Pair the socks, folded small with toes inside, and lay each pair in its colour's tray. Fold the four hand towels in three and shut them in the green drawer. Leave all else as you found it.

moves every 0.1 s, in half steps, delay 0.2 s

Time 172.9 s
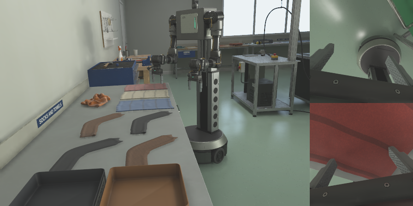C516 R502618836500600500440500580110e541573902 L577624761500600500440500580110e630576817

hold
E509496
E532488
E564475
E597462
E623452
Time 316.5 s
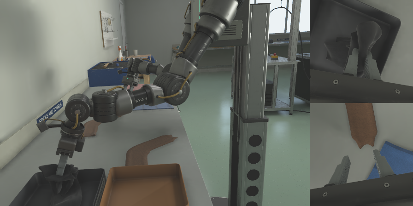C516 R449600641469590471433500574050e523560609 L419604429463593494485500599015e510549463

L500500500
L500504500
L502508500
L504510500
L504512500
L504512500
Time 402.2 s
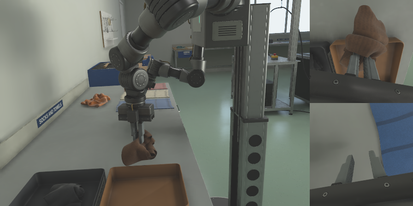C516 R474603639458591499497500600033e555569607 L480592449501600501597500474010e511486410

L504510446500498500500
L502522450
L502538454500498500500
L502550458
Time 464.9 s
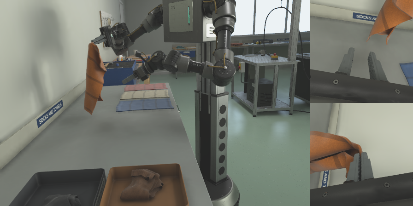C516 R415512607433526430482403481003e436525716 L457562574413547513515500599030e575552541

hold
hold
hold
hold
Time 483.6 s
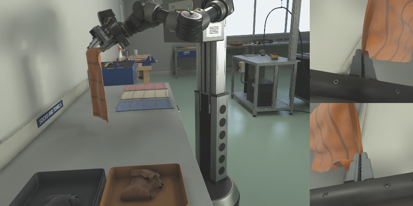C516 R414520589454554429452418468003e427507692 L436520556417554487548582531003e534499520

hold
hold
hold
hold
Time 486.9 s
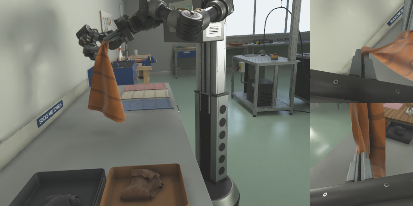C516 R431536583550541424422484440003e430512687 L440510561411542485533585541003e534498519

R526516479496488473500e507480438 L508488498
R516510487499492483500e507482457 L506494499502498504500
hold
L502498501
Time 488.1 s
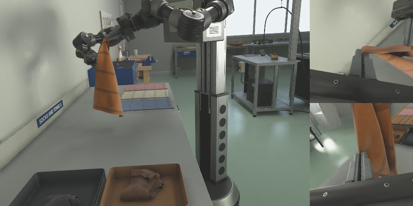C516 R437540577566526430427500431003e432507673 L442508560409539484529585543003e535498518

hold
hold
hold
R499500502500500500515
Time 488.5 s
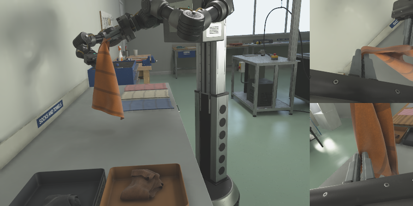C516 R437540577566526430427500432013e432507673 L442508560409539484529585543003e535498518

hold
R499500502500500500516
R499500502
R497500505
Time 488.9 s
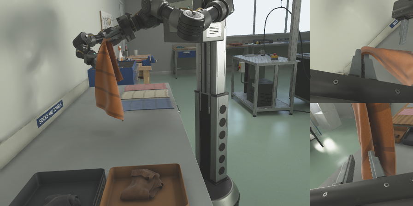C516 R437540578566526430427500432030e432507673 L442507560409539484529585543003e535498518

R491504513
R483508522
R470516535e489482517
R459520547e487476516
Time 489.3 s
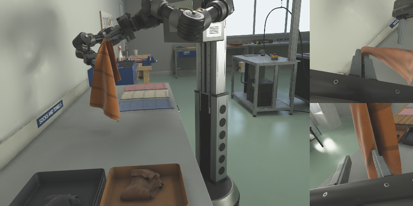C516 R436540579566526430427500431045e431507674 L442508560409539484529585543003e535498518

R450526558e487474508
R452524555
R472514532
R491504511
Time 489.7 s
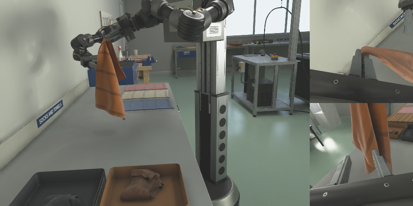C516 R428544588566526430427500432045e429503676 L442508560409539484529585543003e536498518

hold
hold
hold
hold
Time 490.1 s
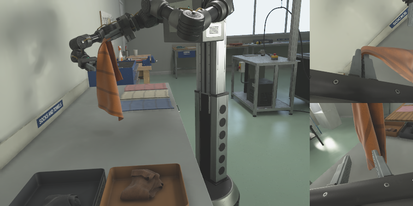C516 R424546592566526430427500432045e428501676 L442508560409539484529585543003e535498518

hold
hold
hold
hold
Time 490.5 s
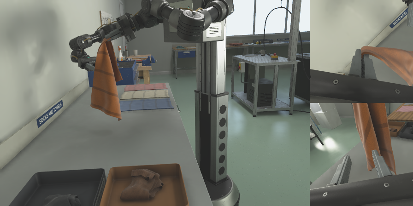C516 R424546592566526430427500431045e428501676 L442508560409539484529585543003e535498518

hold
hold
hold
hold
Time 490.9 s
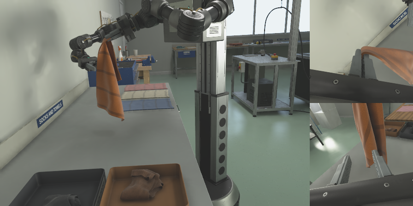C516 R424546592566526430427500431045e428501676 L442508560409539484529585543003e535498518

hold
hold
hold
hold
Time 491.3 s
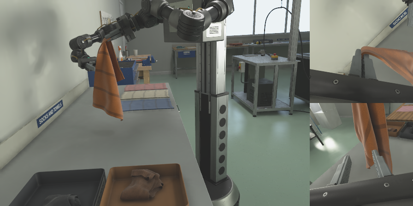C516 R424546592566526430427500431045e428501676 L442508560409539484529585543003e535498518

hold
hold
hold
hold
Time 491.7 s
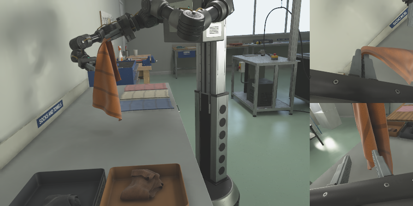C516 R424546592566526430427500431045e428501676 L442508560409539484529585543003e535498518

hold
hold
hold
hold
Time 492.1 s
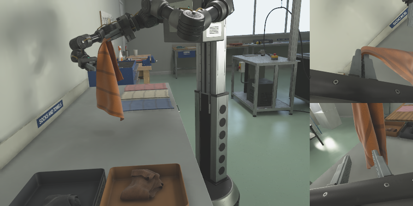C516 R424546592566526430427500431045e428501676 L442508560409539484529585543003e535498518

hold
hold
hold
hold
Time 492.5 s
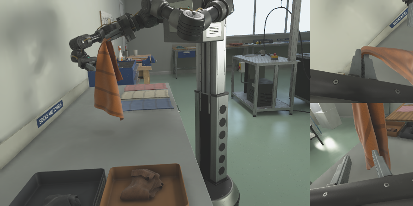C516 R424546592566526430427500431045e428501676 L442508560409539484529585543003e535498518

hold
hold
hold
hold
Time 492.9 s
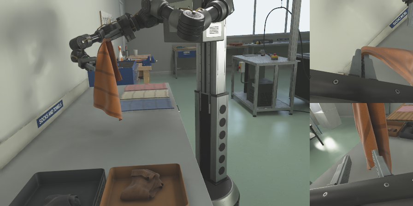C516 R424546592566526430427500431045e428501676 L442508560409539484529585543003e535498518

hold
hold
hold
hold
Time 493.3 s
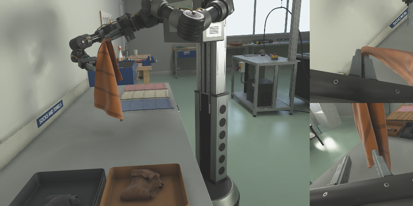C516 R424546592566526430427500431045e428501676 L442508560409539484529585543003e535498518

hold
hold
hold
hold
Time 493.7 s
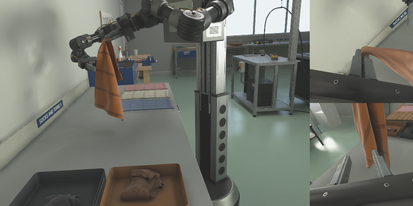C516 R424546592566526430427500431045e428501676 L442508560409539484529585543003e535498518

hold
hold
hold
hold
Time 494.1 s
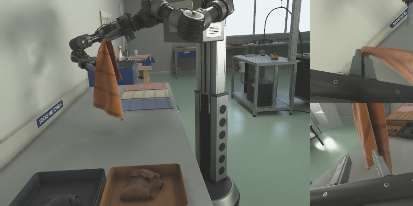C516 R424546592566526430427500431045e428501676 L442508560409539484529585543003e535498518

hold
hold
hold
hold
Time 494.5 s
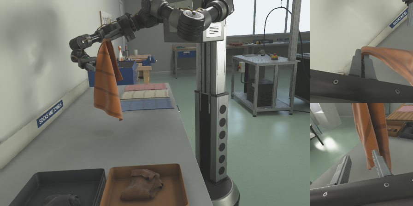C516 R424546592566526430427500431045e428501676 L442508560409539484529585543003e535498518

hold
hold
hold
hold
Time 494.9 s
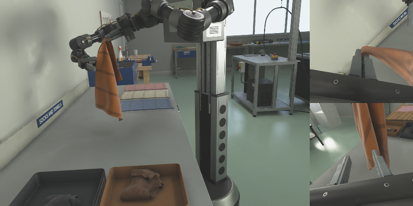C516 R424546592566526430427500431045e428501676 L442508560409539484529585543003e535498518

hold
hold
hold
hold
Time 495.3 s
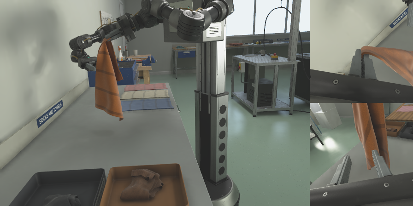C516 R424546592566526430427500431045e428501676 L442508560409539484529585543003e535498518

hold
hold
hold
hold
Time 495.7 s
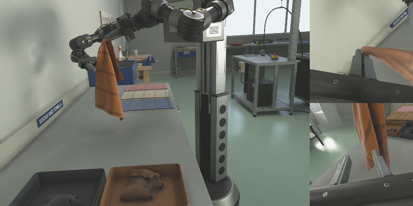C516 R424546592566526430427500431045e428501676 L442508560409539484529585543003e535498518

hold
hold
hold
hold
hold
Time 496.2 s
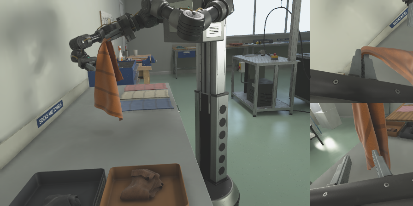C516 R424546592566526430427500431045e428501676 L442508560409539484529585543003e535498518

hold
hold
hold
hold
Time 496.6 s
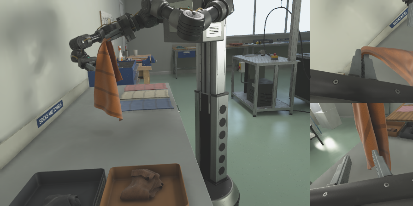C516 R424546592566526430427500431045e428501676 L442508560409539484529585543003e535498518

hold
R512506493500508500500e501534534 L502500494504488498500e475456505
R523508487500516500500 L500500488509478494500e455414514
R522508488500520500500 L499498487510472492500e445370519
R517504492497522501500 L499500490510470492500e449338531
R518506490497522501500 L501498484508470491500e453330543
